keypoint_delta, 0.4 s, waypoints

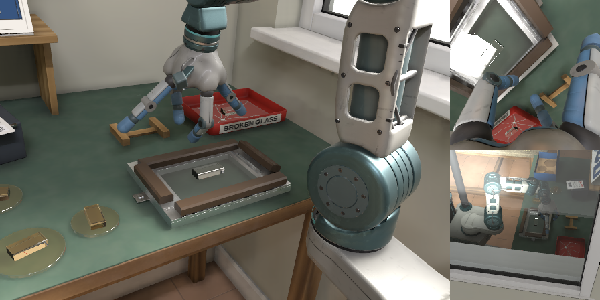R -47 328 702, -12 99 12, -53 -16 83, 39, tips 0 -30 159, 124 0 138, 0 28 157, -124 0 139. Camera 1203, 4 47 88, 100 -8 0

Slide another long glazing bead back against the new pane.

R543471439470498529478484519t500501499i500500500m500500500r500500500
